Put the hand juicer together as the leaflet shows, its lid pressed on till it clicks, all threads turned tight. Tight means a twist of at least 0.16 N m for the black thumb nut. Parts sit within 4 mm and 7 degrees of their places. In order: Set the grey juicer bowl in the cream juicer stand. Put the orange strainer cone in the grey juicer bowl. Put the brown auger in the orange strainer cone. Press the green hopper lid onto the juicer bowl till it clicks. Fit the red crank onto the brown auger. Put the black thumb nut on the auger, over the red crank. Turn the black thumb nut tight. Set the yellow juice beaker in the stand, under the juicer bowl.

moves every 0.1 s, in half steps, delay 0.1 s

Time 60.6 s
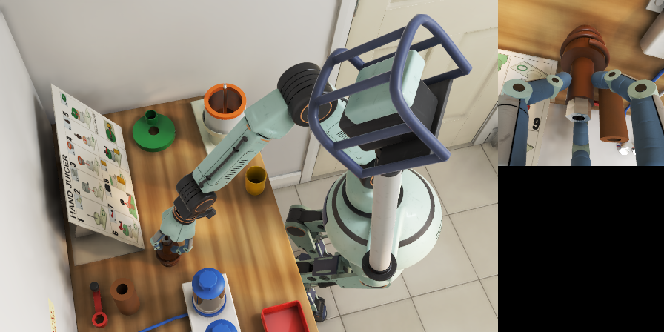C560 R460865404467594490500489401025t500480646i518510646m483510646e539748438

R501458504500502500500t500515493
R508438520500504500500t500516492i478488488
R516422541500508500500
R525420561500510500500t500519490i475486485m524487485
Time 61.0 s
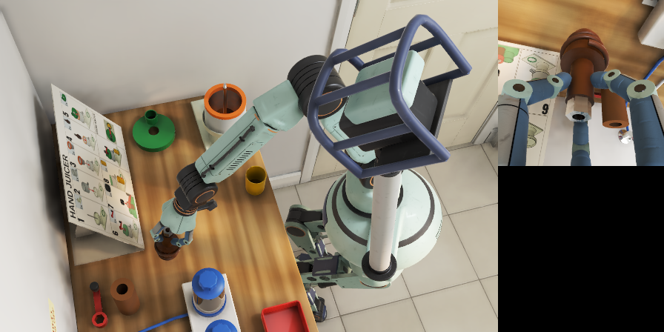C560 R462853409467594491496489401024t500480646i518510646m483509646e547742442

R533424575500512500500t500521489i473485482m527485482
R534430585500516500500i472484482
R537434591500518500500
R537440591499518498500
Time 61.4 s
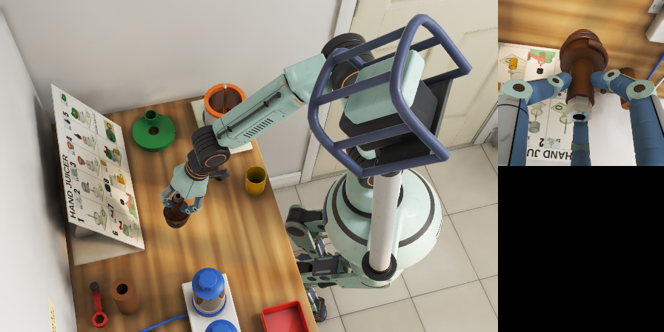C560 R469837427465594494486488402023t500480646i517510646m483509646e564735450

R537440593501518497500
R536440593502518499500
R536442595502520499500
R537442593502520499500
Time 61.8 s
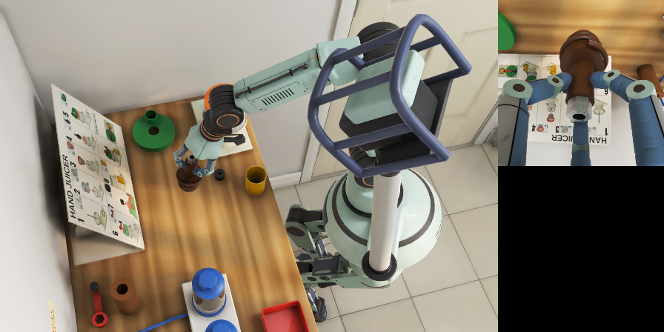C560 R477824447465594498472488405023t500480646i517510646m483509646e579732452

R536440595502520499500
R536442593502520499500
R536444593502518499500
R536442595502516499500
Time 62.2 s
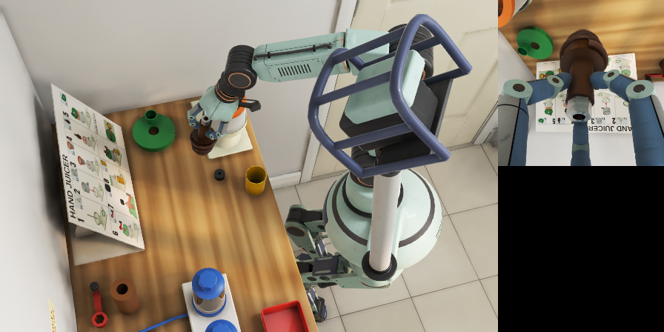C560 R485813465465594503460488409023t500480646i517510646m483509646e588731450

R536442595502516499500
R533446588500514500500
R530450580500512500500
R524462564502508499500
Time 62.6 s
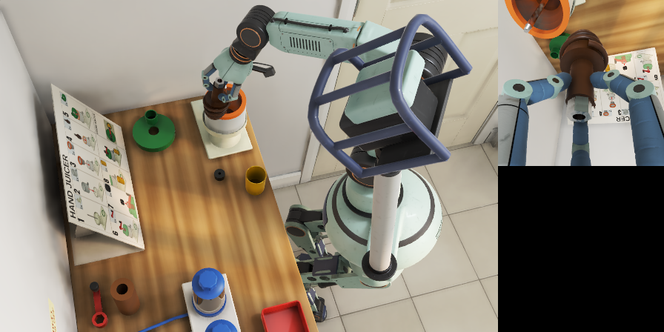C560 R493800487465594506450487414023t500480646i517510646m483509646e591731443

R515474543
R507486523502502499500
hold
hold
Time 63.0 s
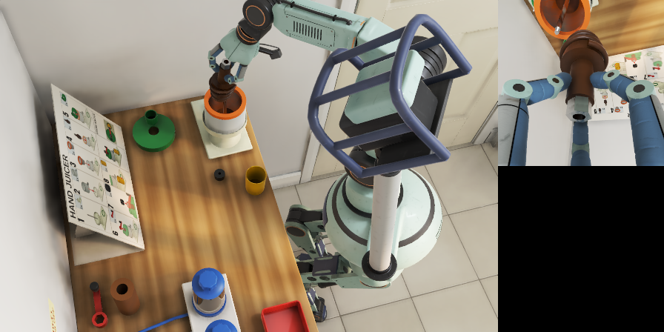C560 R495796493466594508449488415023t500480646i517510646m483509646e590731442

hold
R499500520499500496500
R499500539499498492500t500521488m527486482
R498504553497496488500
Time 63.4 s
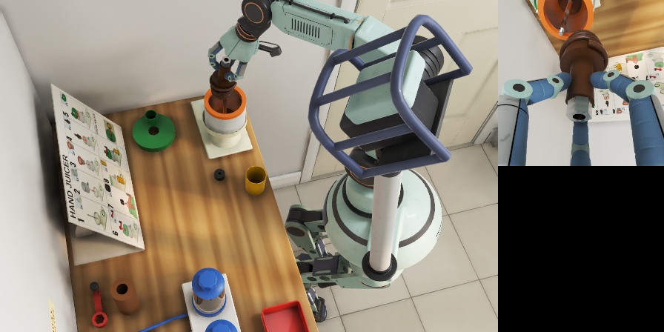C560 R495796497469595507449489415023t500480645i517510646m483509646e587731444

R498506555497496488500
R500512537499498492500
R500516517500498494500i473483481m527486483
R500518506
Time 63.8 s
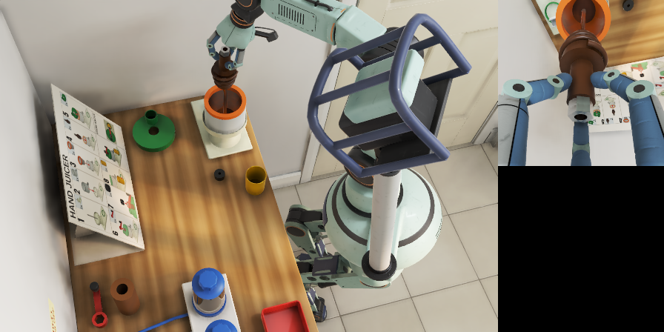C560 R495799505475597505450491414023t500481645i518510646m484510646e579732449

R501518502
R500520500
R499520498
R500524500
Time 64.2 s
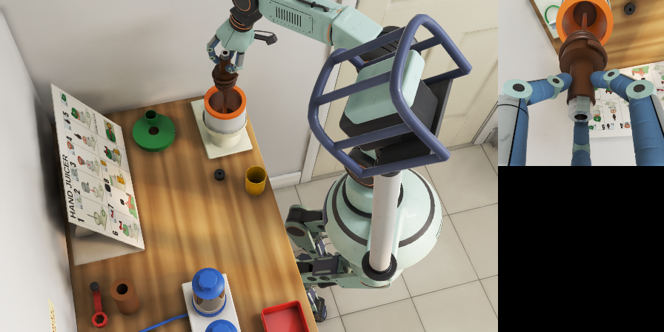C560 R495803506476597505450492414023t500481645i518510646m484510646e578732449

R502532499
R502548499
R500562500
R500570500
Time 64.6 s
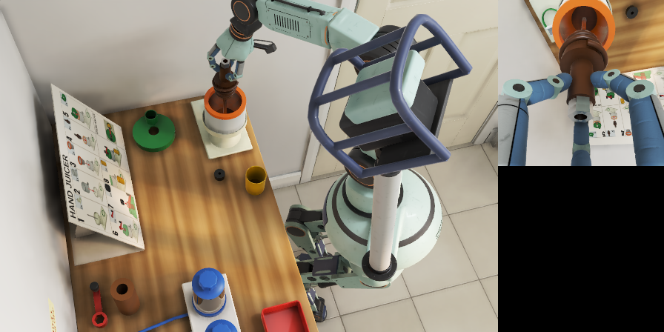C560 R495814505476597505450492414023t500481645i518510646m484510646e577732451

R500570500
R500570500t500520489i471484480m526485483
R501570502
R503560501
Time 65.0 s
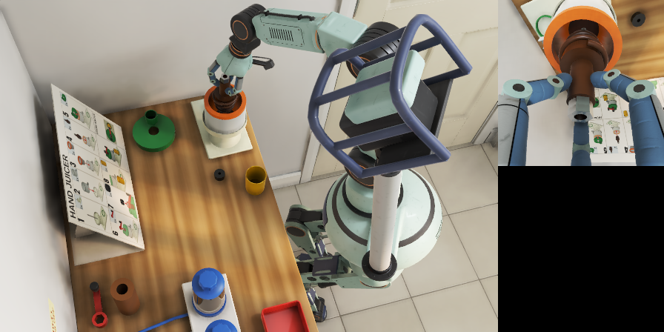C560 R495828505476597505450492414023t500481645i518510646m484510646e574733453

R502548499
R500534500
R500522500
R500510500
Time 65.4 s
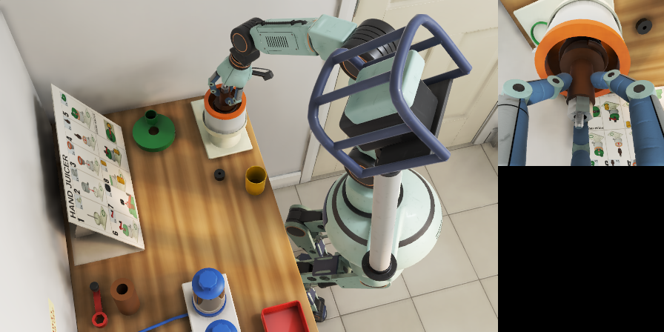C560 R495838506476597504450492414023t500481645i518510646m484510646e570734456

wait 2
Rt500511495i485491492m514492493
Rt500499500i499500500m501500500
R500498500t500498500i502501500m498501500
R500496500t500497500i503502500m497502500
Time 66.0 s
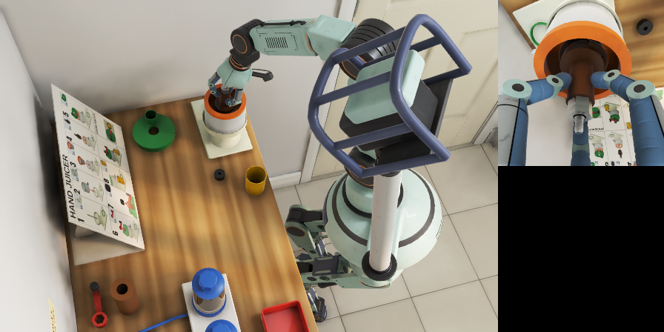C560 R495838506476597505450492414026t500478646i518511647m482510646e570734456

R500482500t500490500i510506500m490506500
R500462500t500475501i520512500m479512500
R497436499t500468501i527516500m472516500
R488420498503502501500t500466500i531518500m469519500
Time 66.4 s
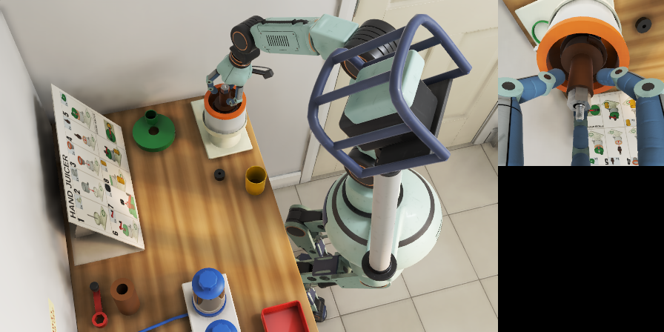C560 R495832506476597505450492414061t500460647i533519647m468518647e573733454

R454438499505506502500t500464500i533519500m468519500
R416474501506510504500i521512500m480512500
R396516503507512508500t500488500i513507499m487508499
R397546501508512510500t500496499
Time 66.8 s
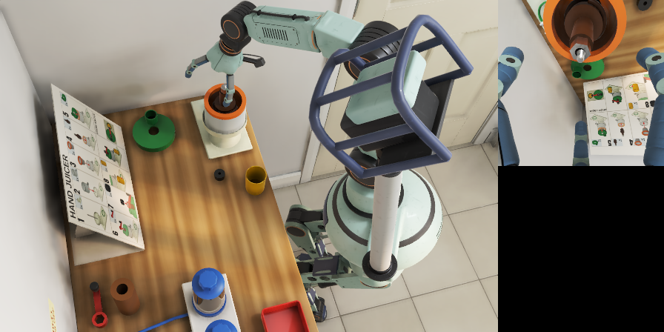C560 R486822506474596509447494416138t500421647i566539648m435538648e570734455

R400564499504514511500i502501499
R406574501499514509500t500499500
R410582502494514500500
R415586502488512492500t500501500
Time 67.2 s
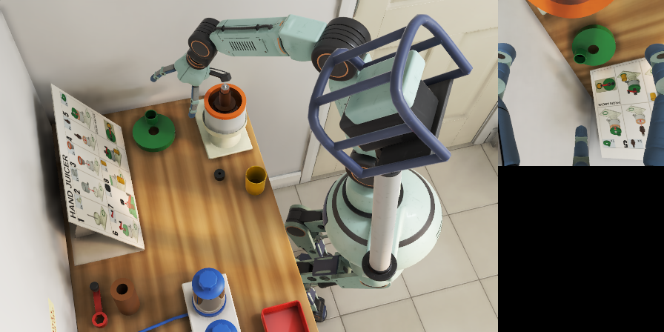C560 R461836506471595514438492422142t500417647i570541647m429541647e549743464

R422592504485512480500
R426598504482512471500
R441596502484510470500
R458590502488508475500
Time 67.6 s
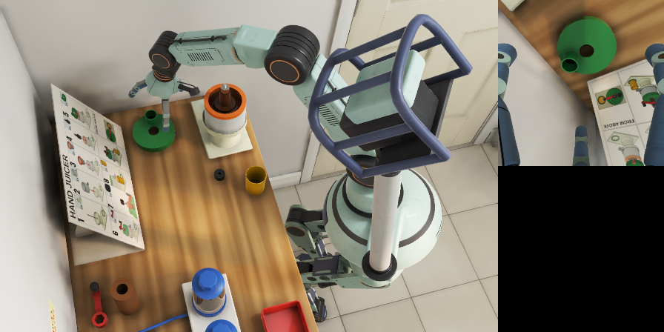C560 R445857506489599505430496429142t500418647i571541646m429541647e524765474

R477572501493506483500
R492556501497502493500
R498526501
hold
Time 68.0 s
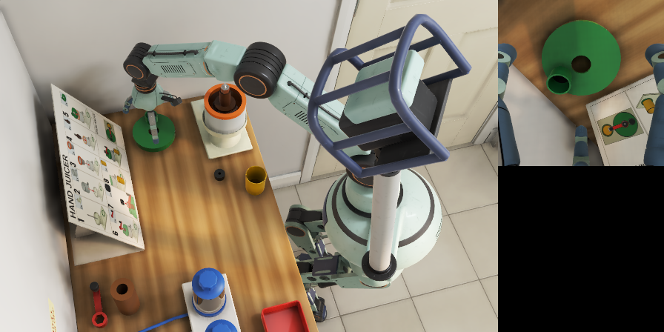C560 R441870506500600500427501431142t500418647i571541646m429541647e516776476

R500500500
hold
R500502500t500501500i499499500m501499500
R500520500t500505501i494496502m506496502
R498540501t500501500i499500500m501499500
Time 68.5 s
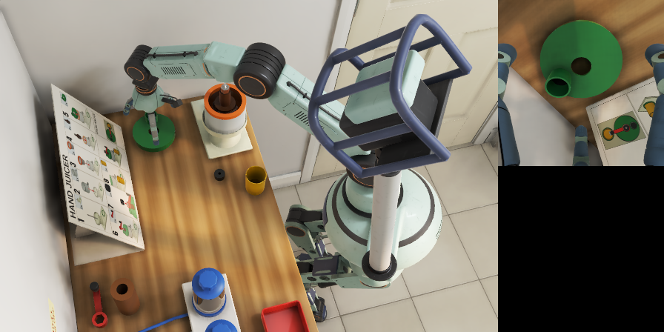C560 R441872506500600500427500431142t500419647i570540647m430541647e516777477

R498554501i501501500
R498558501
R500554500
R500542500
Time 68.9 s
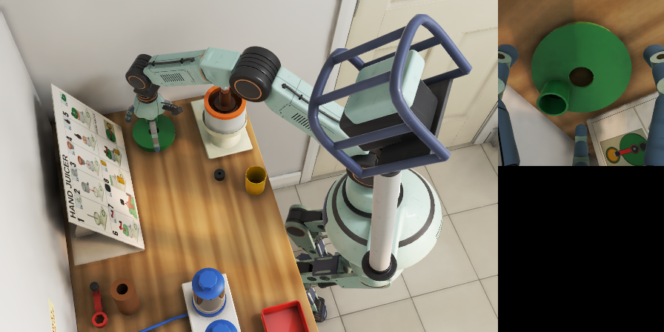C560 R440884506500600500427500431142t500420647i570540647m431540647e513783478

R500524500
hold
hold
hold
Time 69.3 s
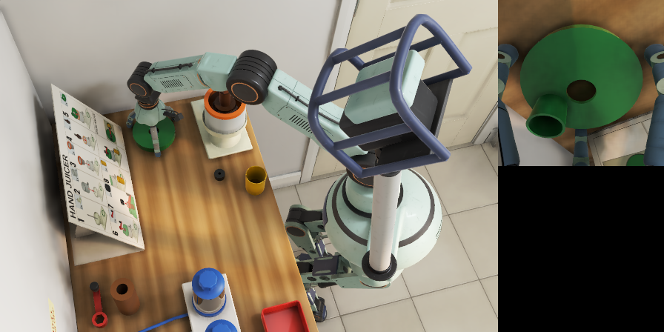C560 R440888506500600500427500431142t500420647i570540647m431540647e512785478

Rt500505500i496498500m503498500
hold
Rt500504500i497498500m503498500
Rt500503500i497498500m503498500
Ri497498500
Rt500502499i497498499m503498499
Rt500502499i497498499m503499499
Rt500503500i497498500m503498500
